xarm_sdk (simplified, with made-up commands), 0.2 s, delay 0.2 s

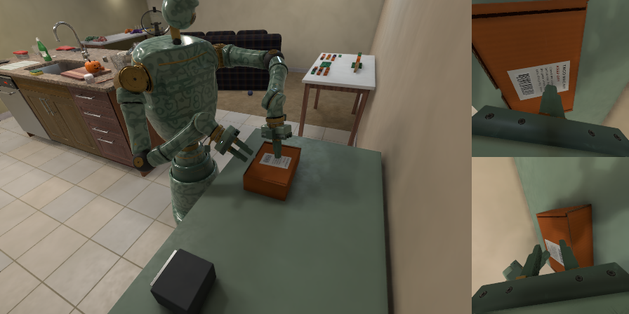R 536 -83 132, 81 27 -52, -49 -17 -85, 35. L 608 20 108, 27 -16 -95, 96 1 27, 0. Base. Camera 982 -595 638, -56 57 -60, 74 68 -5
right.set_servo_cartesian([536.1, -83.3, 131.6, -121.3, -0.3, -71.7])
right.set_gripper_position(270)
left.set_servo_cartesian([607.9, 19.5, 107.7, 164.0, 9.0, 87.8])
left.set_gripper_position(0)
base.move(0.0, 0.0, 0.0)

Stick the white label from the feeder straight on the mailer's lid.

right.set_servo_cartesian([567.9, -176.0, 156.2, -133.0, -0.4, -72.1])
right.set_gripper_position(309)
left.set_servo_cartesian([598.0, 16.4, 87.5, 164.1, 9.0, 87.8])
base.move(-0.1, -0.1, 0.0)
